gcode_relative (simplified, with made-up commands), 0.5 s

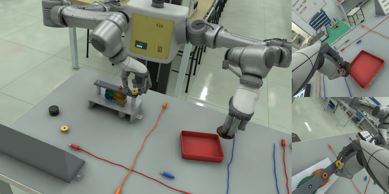R 597 64 125, 2 0 -100, -38 93 -1, 28, tips 15 29 134, 26 73 135, 7 72 135, -11 44 71. L 673 403 128, 0 0 -100, -100 10 0, 9, tips 16 -36 134, 26 -63 136, 7 -61 136, -11 -46 63. Camera 1286 244 648, -78 -15 -61, -27 96 11

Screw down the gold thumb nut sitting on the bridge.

T1 G91 G1 X-0.6 Y0.2 Z0.0 A0.2 B0.5 C23.2 S27.9
T2 G91 G1 X-0.4 Y-0.1 Z0.3 A0.0 B0.0 C0.0 S0.0
